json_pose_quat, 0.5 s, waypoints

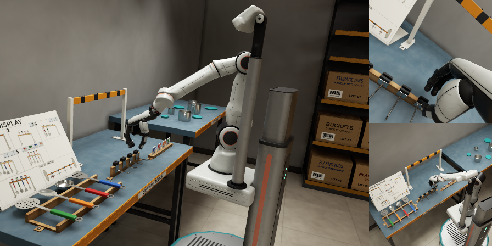R 480 185 98, -1 -1 -100, 99 15 -1, 30, tips 22 42 176, 33 94 178, 9 93 177, -14 57 92, -30 56 83. Base. Camera -424 1429 595, 45 -86 -23, -87 -48 10
{"arm": {"position": [0.480, 0.185, 0.098], "rotation": [0.000, -0.651, -0.759, 0.007], "gripper": 0.030, "thumb": [0.022, 0.042, 0.176], "index": [0.033, 0.094, 0.178], "middle": [0.009, 0.093, 0.177], "ring": [-0.014, 0.057, 0.092], "little": [-0.030, 0.056, 0.083]}, "base": [0.000, 0.000, 0.000]}

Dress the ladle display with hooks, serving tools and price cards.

{"arm": {"position": [0.480, 0.185, 0.090], "rotation": [0.001, -0.650, -0.760, 0.006], "gripper": 0.027, "thumb": [0.022, 0.043, 0.177], "index": [0.033, 0.089, 0.178], "middle": [0.009, 0.090, 0.178], "ring": [-0.014, 0.057, 0.093], "little": [-0.030, 0.056, 0.085]}}
